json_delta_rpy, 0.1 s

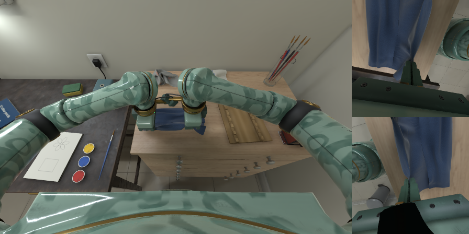R 379 -51 900, -1 0 -100, 100 0 -1, 2. L 378 92 892, 0 1 -100, -100 0 0, 2. Base. Head 0 58. Camera 143 0 1339, 53 0 -85, 0 -100 0

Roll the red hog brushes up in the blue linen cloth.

{"right": {"position": {"x": 2.5, "y": 0.0, "z": 3.0}}, "left": {"position": {"x": 3.5, "y": 0.0, "z": 3.3}, "grip": 0.03}}
